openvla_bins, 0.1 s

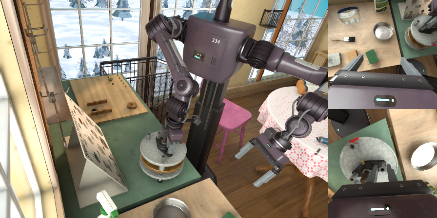R 27 160 940, -11 81 57, 21 58 -79, 26. L 285 202 774, -63 70 32, -24 -58 78, 110. Base. Camera 836, 11 -81 -57

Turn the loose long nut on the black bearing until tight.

128 128 128 128 128 128 0 128 128 128 128 128 128 255 128 128 128
